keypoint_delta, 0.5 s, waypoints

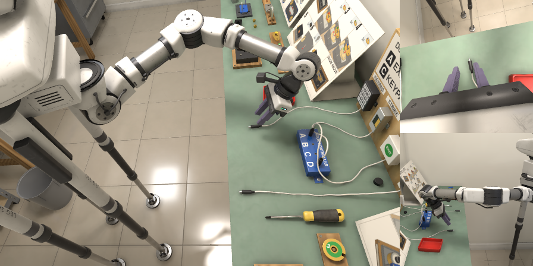R 113 669 552, -51 86 -2, -3 1 100, 33. Base. Camera 737, -11 79 60, 99 14 0

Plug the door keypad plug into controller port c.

R516538510454464497453463497 B500500500
